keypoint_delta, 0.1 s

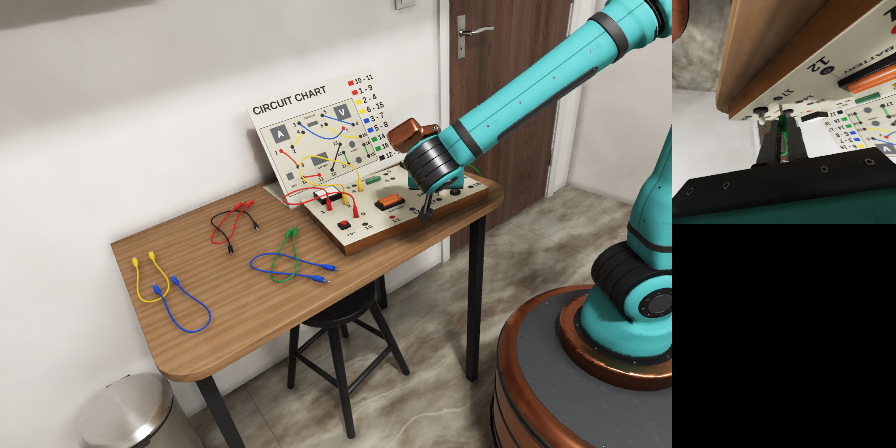R 171 459 861, 20 59 78, -97 0 24, 10. Base. Camera 1298, -8 52 85, 99 15 0

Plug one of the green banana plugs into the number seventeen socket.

R500504498490501503510501498 B500500500
